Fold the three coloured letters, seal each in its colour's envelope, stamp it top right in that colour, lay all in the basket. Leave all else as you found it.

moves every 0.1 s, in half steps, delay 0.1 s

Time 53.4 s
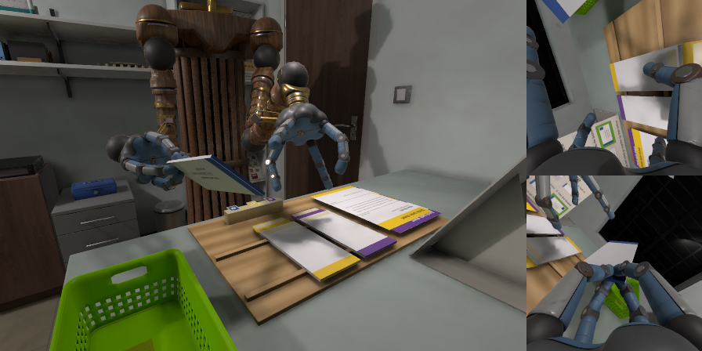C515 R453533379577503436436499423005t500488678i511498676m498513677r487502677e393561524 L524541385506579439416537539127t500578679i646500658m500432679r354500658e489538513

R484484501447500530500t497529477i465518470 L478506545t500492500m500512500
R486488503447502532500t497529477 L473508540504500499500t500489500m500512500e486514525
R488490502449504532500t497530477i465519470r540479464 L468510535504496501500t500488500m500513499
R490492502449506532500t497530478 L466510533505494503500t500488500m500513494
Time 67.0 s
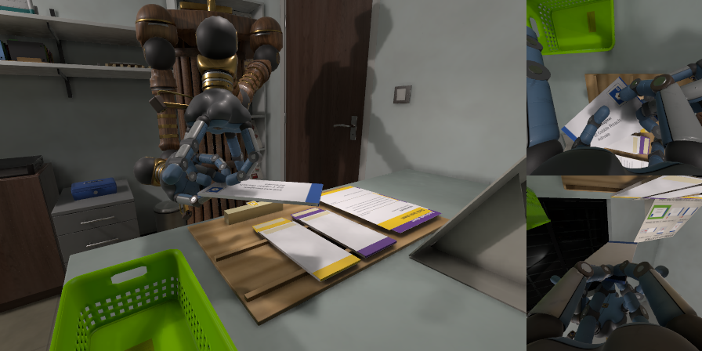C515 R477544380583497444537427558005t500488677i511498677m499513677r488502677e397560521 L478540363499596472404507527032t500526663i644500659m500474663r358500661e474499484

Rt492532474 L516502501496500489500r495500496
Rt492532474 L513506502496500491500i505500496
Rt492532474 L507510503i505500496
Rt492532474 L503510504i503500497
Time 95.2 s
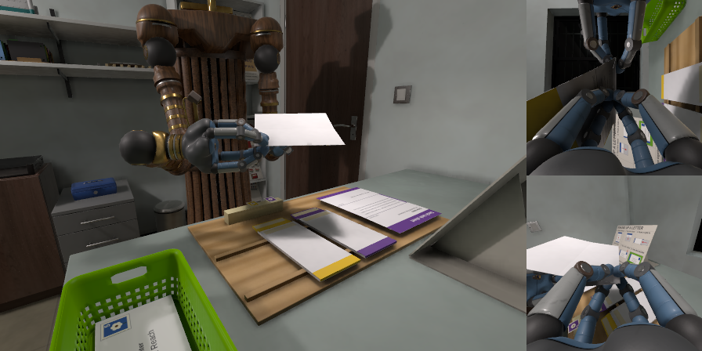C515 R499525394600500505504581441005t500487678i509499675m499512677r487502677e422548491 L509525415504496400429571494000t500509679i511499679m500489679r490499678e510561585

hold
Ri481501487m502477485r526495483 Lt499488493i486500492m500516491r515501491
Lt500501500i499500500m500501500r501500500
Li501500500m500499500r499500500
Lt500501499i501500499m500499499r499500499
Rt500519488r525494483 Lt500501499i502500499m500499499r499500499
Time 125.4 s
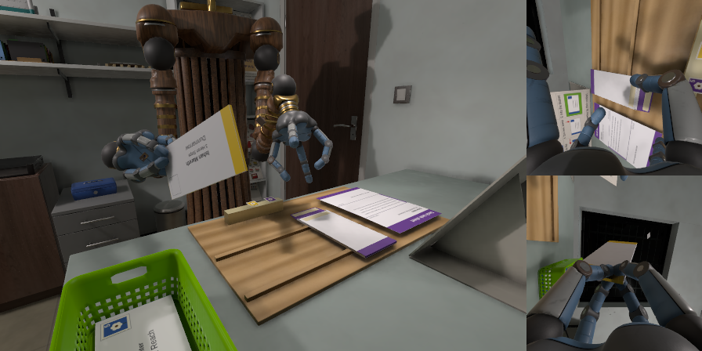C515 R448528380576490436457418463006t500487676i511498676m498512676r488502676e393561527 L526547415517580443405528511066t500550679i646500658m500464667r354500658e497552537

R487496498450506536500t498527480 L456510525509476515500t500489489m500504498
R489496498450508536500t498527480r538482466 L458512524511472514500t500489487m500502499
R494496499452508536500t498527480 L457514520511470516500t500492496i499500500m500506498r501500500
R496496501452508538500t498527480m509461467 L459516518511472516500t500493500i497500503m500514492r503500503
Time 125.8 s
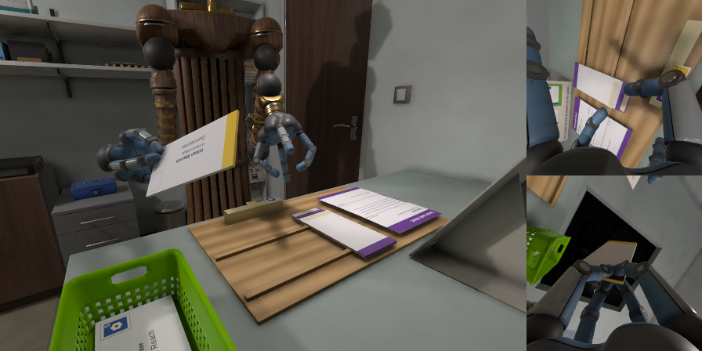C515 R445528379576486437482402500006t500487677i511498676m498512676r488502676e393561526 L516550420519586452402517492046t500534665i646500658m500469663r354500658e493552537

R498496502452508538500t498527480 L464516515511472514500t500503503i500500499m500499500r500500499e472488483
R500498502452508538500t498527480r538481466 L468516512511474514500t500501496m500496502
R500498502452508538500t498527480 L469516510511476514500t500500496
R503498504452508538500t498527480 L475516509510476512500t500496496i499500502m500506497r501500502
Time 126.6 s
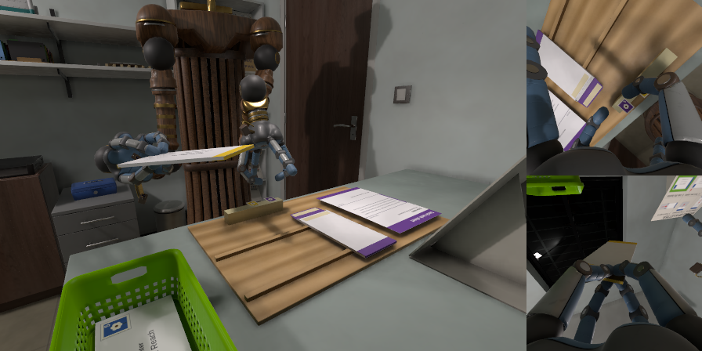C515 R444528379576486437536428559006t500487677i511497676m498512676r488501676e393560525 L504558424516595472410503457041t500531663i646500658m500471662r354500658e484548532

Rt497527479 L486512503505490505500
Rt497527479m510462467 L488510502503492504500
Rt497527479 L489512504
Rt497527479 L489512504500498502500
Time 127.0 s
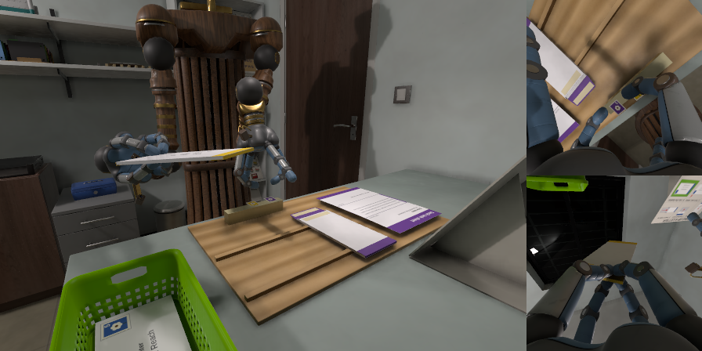C515 R444528379576486437537430561006t500487677i511497676m499512676r488501676e393560525 L500561425515596476413501450041t500530663i646500658m500470663r354500658e483547531

Rt497527479 L489512504500498502500
Rt497527479 L487512505500498502500
Rt497528479 L487512505
Rt497528479 L487512505500498500500
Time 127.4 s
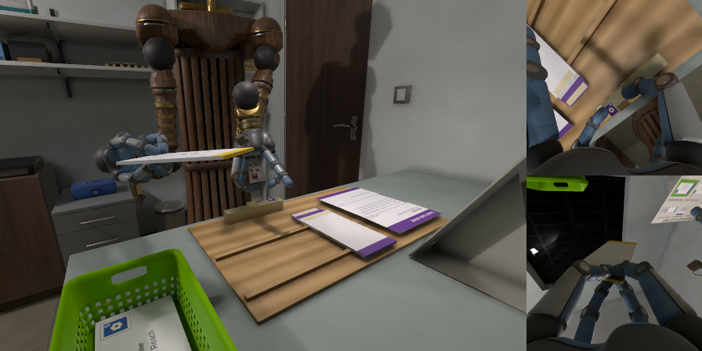C515 R444528379576486437537430561006t500487677i511497676m499512676r488501676e393560525 L497564425514596477414500449041t500530663i646500658m500470663r354500658e482548532

Rt497528479 L487512505500498502500
Rt497528479 L487510505500498502500
Rt497528479 L489510504
Rt497528479 L488512502500498500500
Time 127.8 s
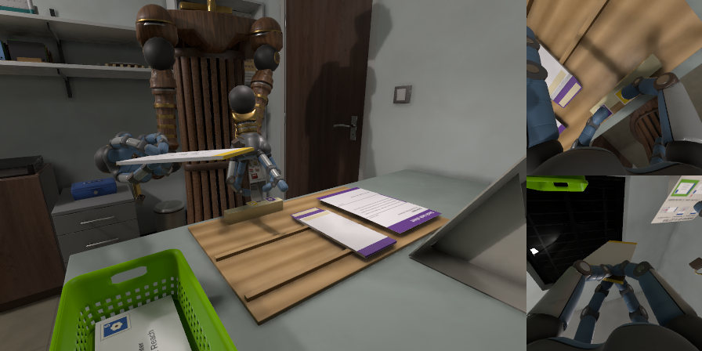C515 R444528379576486437537430561006t500487677i511497676m499512676r488501676e393560525 L494567426514596477415500448041t500530663i646500658m500470663r354500658e482548533

Rt497528479 L488512502500496502500
Rt497528479m511461467 L491508504
Rt497528479 L494504503
Rt497528479
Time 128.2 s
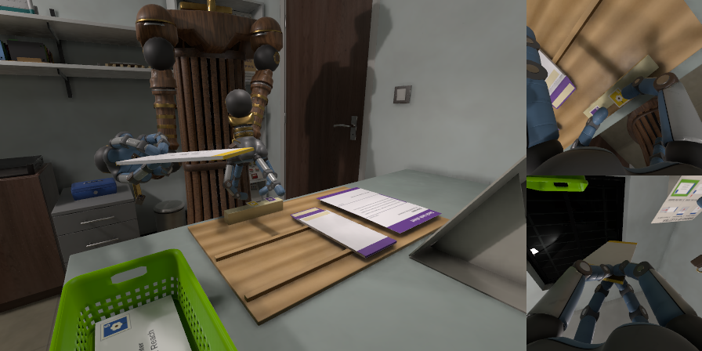C515 R444528379576486437537430561006t500487677i511497676m499512676r488501676e393560525 L492569426514597478416500446041t500530663i646500658m500470663r354500658e481549534

Rt497528479
Rt497528479
Rt497528479
Rt497528479
Rt497528479
R503496504t497528479
Rt497528479
Rt497528478
Rt497528478
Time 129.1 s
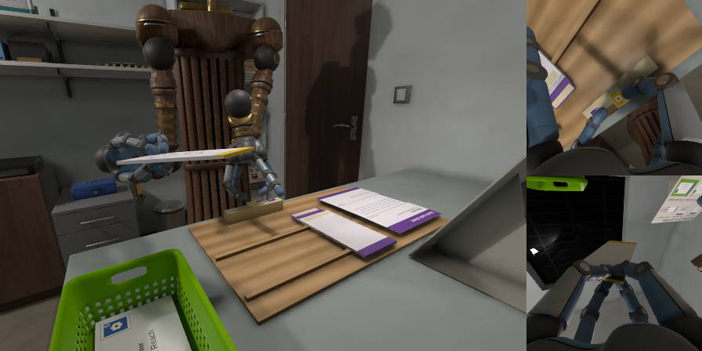C515 R444528379576486437537430561006t500487676i511497676m499512676r488501676e393560525 L492569426514597478416500446041t500530663i646500658m500470663r354500658e481549534

Rt497528478
Rt496528478m512461466 L501500504
Rt496528478 L501510504
Rt496528478 L503520506
Rt496528478 L503520506
Rt496528478 L501516504
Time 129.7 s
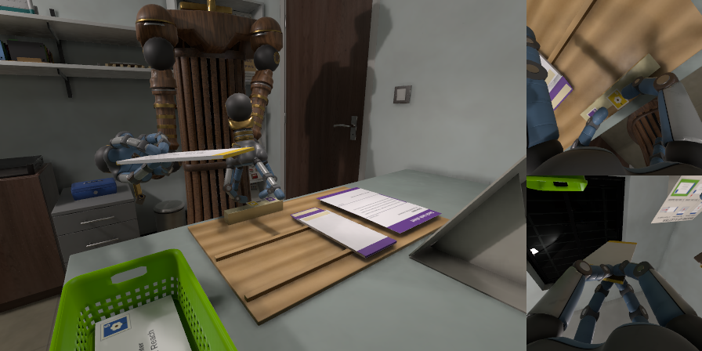C515 R444528379576486437537430561006t500487676i511497676m499512676r488501676e393560525 L492573426514597478416500446041t500530663i646500658m500470663r354500658e482549536

Rt496528478 L500514502
Rt496528478 L500512502
Rt496528478
Rt496528478
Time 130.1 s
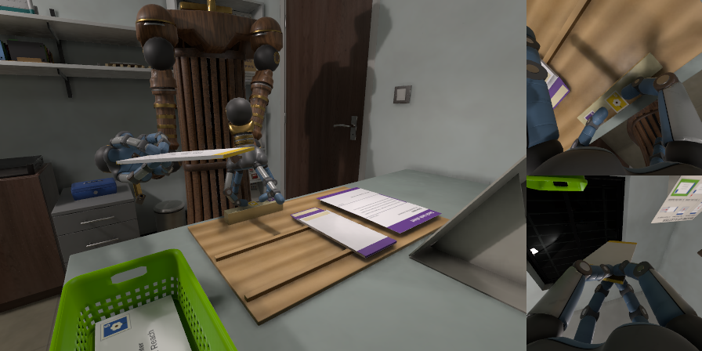C515 R444528379576486437537430561006t500487676i511497676m499512676r488501676e393560525 L492575426514596478416499446040t500530662i646500658m500470662r354500658e483550537

Rt496528478 Lt500501501
Rt496528478 Lm499499502
Rt496528478 Lt500498501m499501501
Rt496528478 Lt500496501m500504501
Rt496528478
Rt496528478 L502504502t500496501m500504501
Rt496528478 Lt500496501m499504501
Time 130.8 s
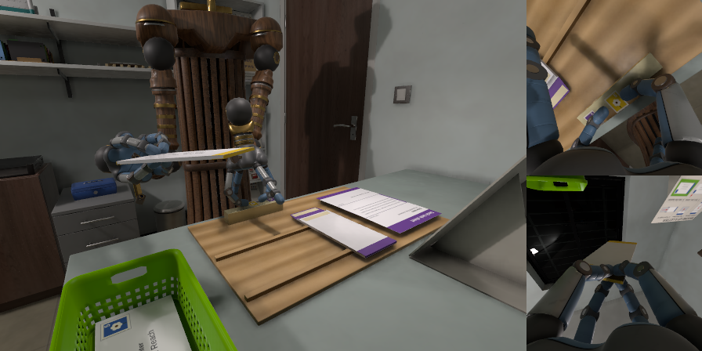C515 R444528379576486437537430561006t500487676i511497676m499512676r488501676e393560525 L492575426514597478416499446033t500526662i646500658m501473662r354500658e483550537

Rt496528478m513461466 Lm499504501
Rt496528478 Lt500496501m499504501
Rt496528478 Lt500501501m499504501
Rt496529478 Lm499504501
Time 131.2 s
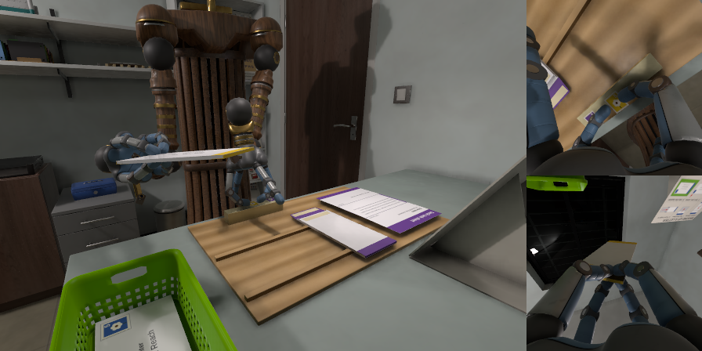C515 R444528379576486437537430561006t500487676i511497676m499512676r488501676e393560525 L491575426513597478416499446024t500522662i646500658m501478662r354500658e483550537

Rt496529478 Lt500499499m499502499
Rt496529478 Lt500496498i496500503m499503497r504500503
Rt496529478 Li492500507m500503497r508500507
Rt496529478
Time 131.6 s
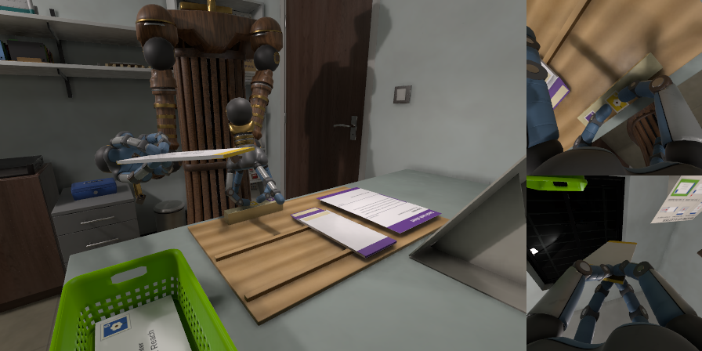C515 R445528379576486437537430561006t500487677i511497676m499512676r488501676e393560525 L492575426514597478416499446024t500523662i645500659m500479662r355500659e483550537

Rt496529478 Li492500506r508500506
Rt496529478 Li492500506m499505498r508500506
Rt496529478 Li492500506r508500506
Rt496529478 Li492500505r508500505
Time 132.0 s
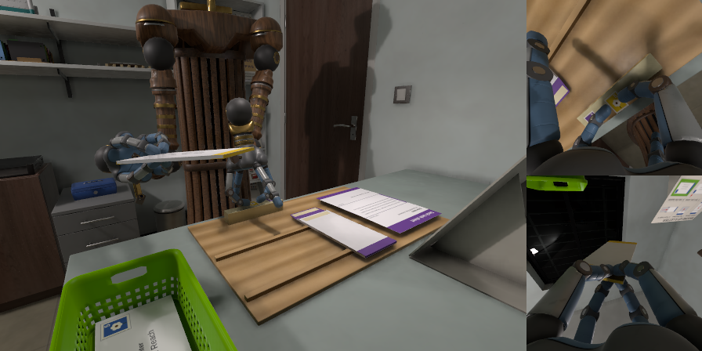C515 R444528379576486437537430561006t500487677i511497676m499512676r488501676e393560525 L492575426514597478416499446024t500522662i635500667m501479662r365500667e483550537

Rt496529478
Rt496529478
Rt496529478 Li495500503r505500503
Rt496529478 Li494500503r506500503
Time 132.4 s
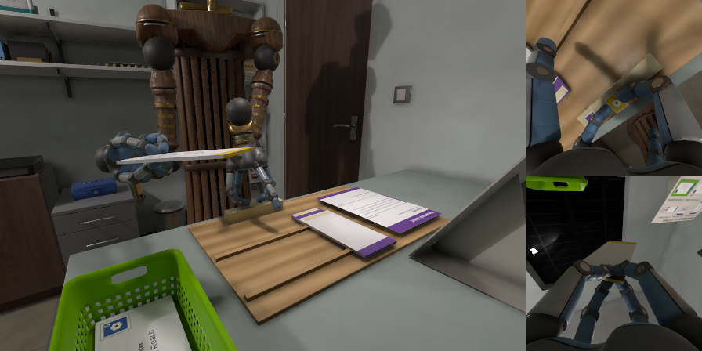C515 R444528379576486437537430561006t500487677i511497676m499512676r488501676e393560525 L492575426514597478416499446024t500522662i627500672m500479662r373500672e483550537

Rt496529478
Rt496529478
Rt496529478 Li496500502r504500502
Rt495529478m514461466 L503496504
Rt495529477 L503488504
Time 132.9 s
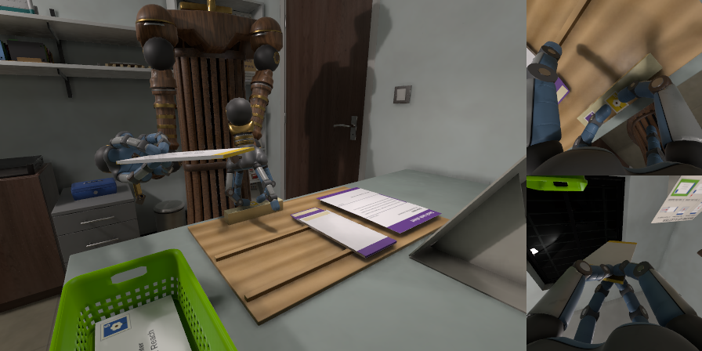C515 R444528379576486437537430561006t500487677i511497676m499512676r488501676e393560525 L492575426514597478416499446024t500522662i619500676m500479662r381500676e483550537

Rt495529477 L500476502i498500501m500504497r502500501
Rt495529477 L500464502t500498499i502500498m501502498r498500498
R501498504t495529477 L509440494495500497500t500499499i507500496r493500496
R503498504t495529477 L518418486491502494500i510500494r490500494
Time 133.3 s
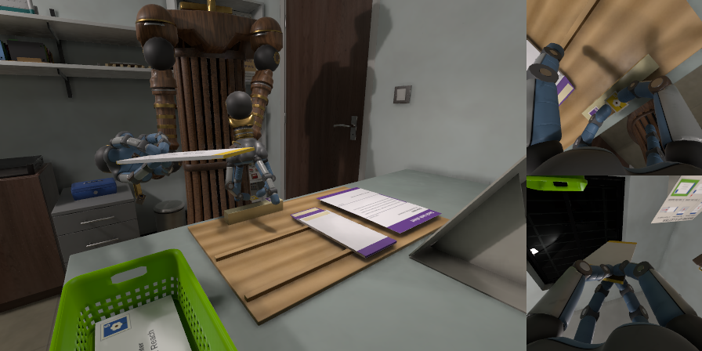C515 R444528379576486437537430561006t500487676i511497676m499512676r488501676e393560525 L492569426514596477416499446024t500522662i618500676m500479662r382500676e482549535

R513502504500498502500t495529477 L521408480488506492500i510500495m500502499r490500495
R523508504t495529477 L520410474488508492500
R533514504502498502500t495529477 L515420459490514492500t500498499m499503499r497500499
R538516505502498502500t495529477r537479467 L510428445493520493500i499500500r501500500
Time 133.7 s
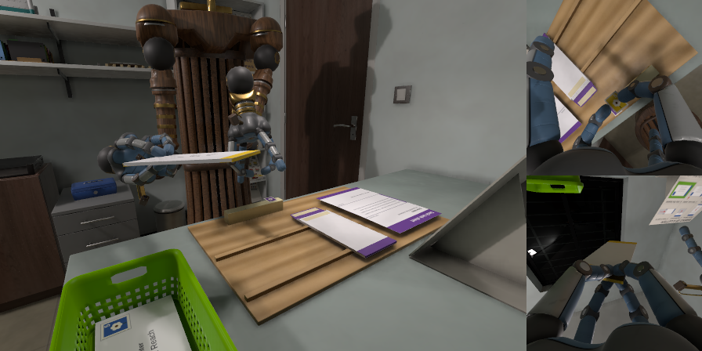C515 R448529379577487438537430561006t500487676i511497676m499512676r488501676e393560525 L496549420517593468413500451024t500522662i629500670m501479662r370500670e480545528

R540516505503496504500t495529477 L503440432495524497500m500503498
R542516506t495529477 L500450423500528498500t500497499i498500501m500504498r502500501
R544516506503496504500t495529477 L497456417502530500500i497500502m500505497r503500502
R542518506t495529477 L497458417502532502500t500497498i494500503r506500503
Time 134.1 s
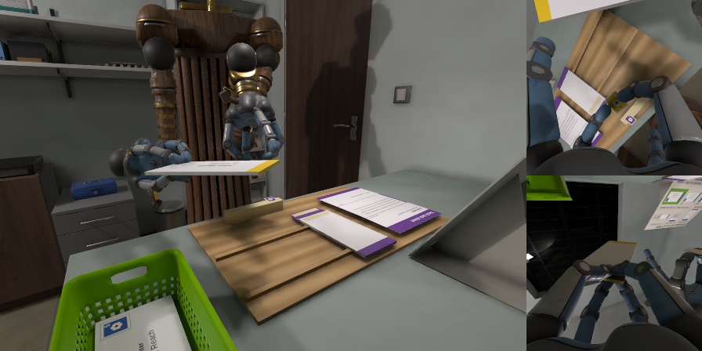C515 R457534380579490439537429560006t500487676i511497676m499512676r488501676e394560525 L496537403513592464405502469023t500522663i628500671m500479662r372500671e478536514

R540516505502498502500t495529477 L495460418502532502500i492500504r508500504
R542518506503496504500t495529477 L493464418505532503500t500496497i493500504m500506496r507500504
R542516506503496504500t495529477 L486476423505530503500i494500503r506500503
R542516504503496504500t495529477 L479490431505528503500
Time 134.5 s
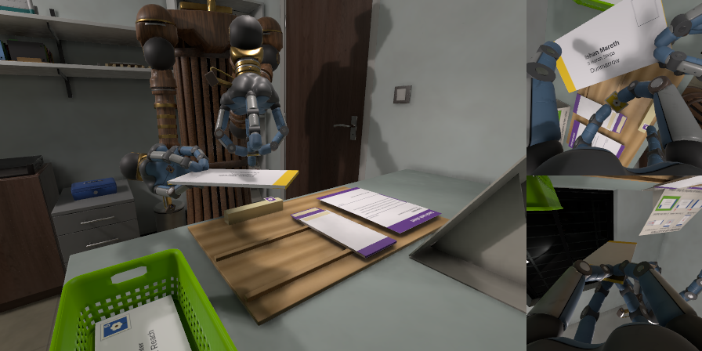C515 R466538380581493441537429560006t500487676i511497676m499512676r488501676e395560524 L494529384504594467400501493023t500522663i620500675m500479662r380500675e480520497

R542516506t495529477 L469504443506526501500
R540516507501498504500t495529477 L465514454506522501500
R534514506503498504500t495529477 L463522464504518501500
R525508503502498502500t495529477 L462526471502516502500
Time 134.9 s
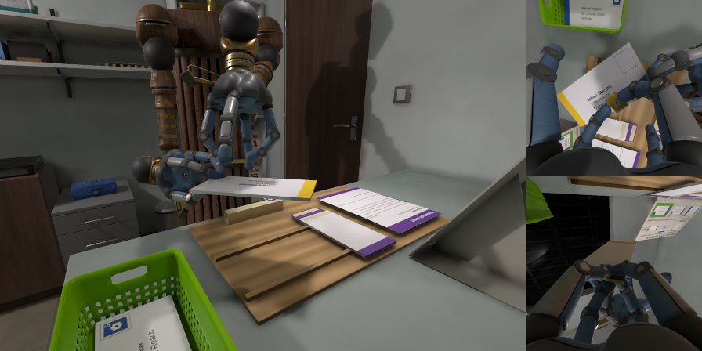C515 R475542381582496443537429559006t500487676i511497676m499512676r488501676e396560522 L487531371498596473401501512023t500522663i617500676m500479662r383500676e482507486

R515504503t495529476 L462528473500516502500
Rt495529476m515461465 L463528474500514500500
Rt495529477 L468526482500512500500
Rt495529477 L475518486498510502500
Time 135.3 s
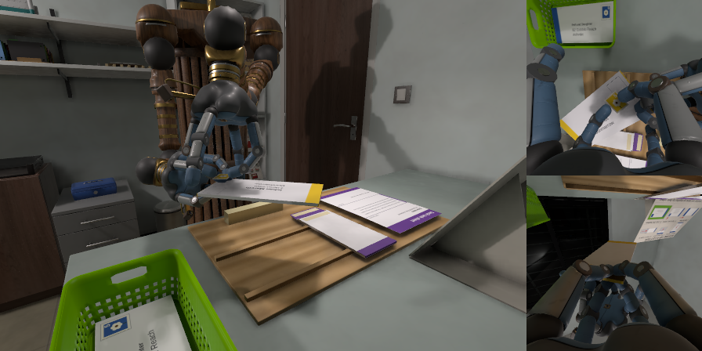C515 R478544381582496443537428559006t500487676i511497676m499512676r488501676e396560522 L479537365495597475403501523023t500522663i617500676m500479662r383500676e482500483

Rt495529477 L487510494
Rt495529477 L496502501498502500500
Rt495530477 Lt500496498m501505497
Rt495530477i465522470 Lt500498498i504500498m501503498r496500498
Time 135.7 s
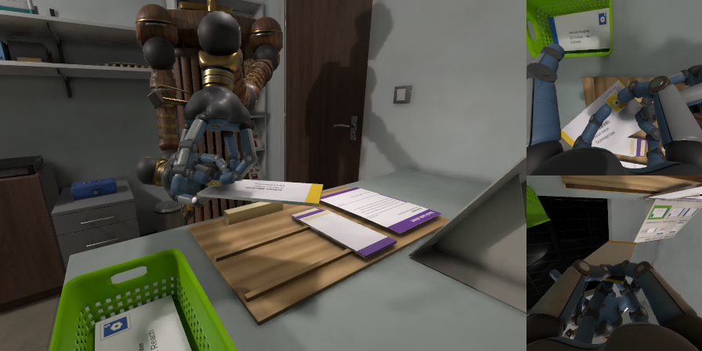C515 R478544381582496444537428559006t500487676i511497676m499512676r488501676e396560522 L476539363494597475404501527023t500522663i617500676m500479662r383500676e481498482

Rt495530477 L499500504t500498499i508500496r492500496
Rt495530477 L498508502502502500500i510500495m500503499r490500495
Rt495530476 L496516503504504499500i509500495r491500495
Rt495530476 L498514502i507500496r493500496
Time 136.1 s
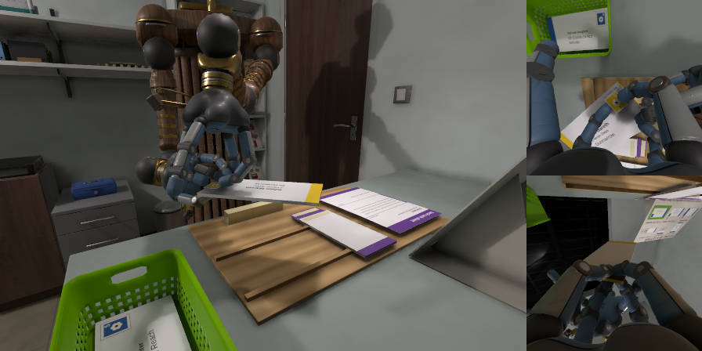C515 R478543381582496444537428559006t500487676i511497676m499512676r488501676e396560522 L476541363494597476404501528023t500522663i625500672m501479663r375500672e481498481

Rt495530476 L501510504
Rt495530476 L501504504500500500500
Rt495530476 L501502504
Rt495530476
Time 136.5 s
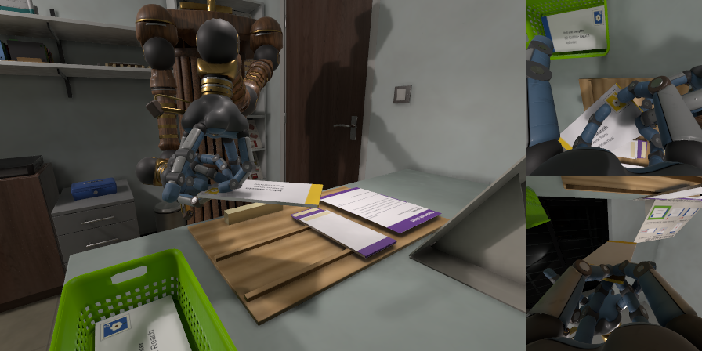C515 R478544381582497443537428559006t500487676i511497676m499512676r488501676e396560522 L475543363494597477404501528023t500521663i630500669m501479663r370500669e482498481

Rt495530476
Rt495530476 Lm499504497
Rt495530476 Lt500497498i499500501r501500501
Rt495530476 Lt500498499i498500501r502500501
Rt495530476 Lt500499500i499500500m500501500r501500500
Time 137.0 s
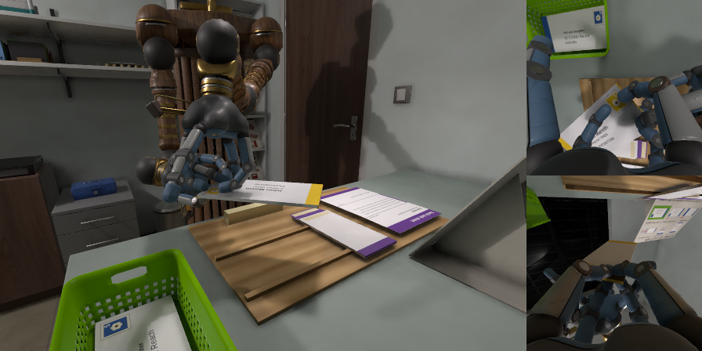C515 R478544381582497444537428559006t500487676i511497676m499512676r488501676e396560522 L475543363494597477404501528023t500521663i630500669m501479663r370500669e482498481

Rt494530476 Lt500501500i501500499m501500500r499500499
Rt494530476m516461465 Lt500502500i502500499m500499500r498500499
Rt494530476 Lt500503500m500497500
Rt494530476 Lt500503500m500496500
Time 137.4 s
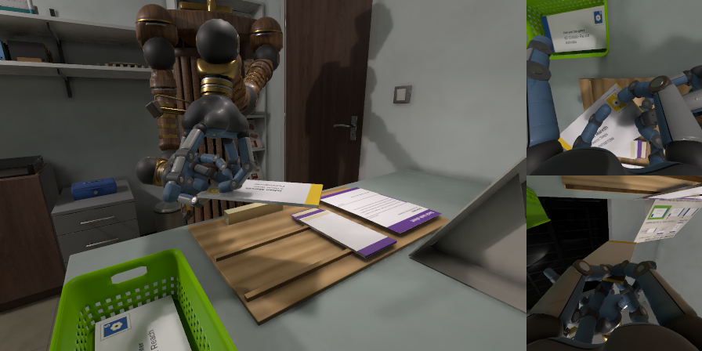C515 R478544381582497443537428559006t500487676i511497676m499512676r488501676e396560522 L475543363494597477404501528024t500522662i630500669m501479662r370500669e482498481

Rt494530476 Lt500504501m500495501
Rt494530476 Lt500504501
Rt494530476 L501498504m500496502
Rt494530476 L503492504496500501500t500503501
Rt494530476 L505484505492498501500
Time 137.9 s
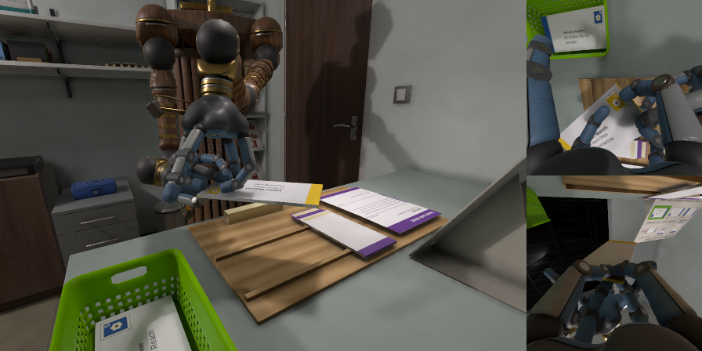C515 R478544381582497443537428559006t500487676i511497676m499512676r488501676e396560522 L475543363494597477404501528031t500526662i630500669m501475662r370500669e482498481

Rt494530476 L510484508493498495500t500500501
Rt494530476 L514486508496500489500t500499500i506500496m500500499r494500496
Rt494530476 L511490504498500490500t500498500i511500493m499501499r489500492
Rt494530476 Li512500491m499502499r488500491
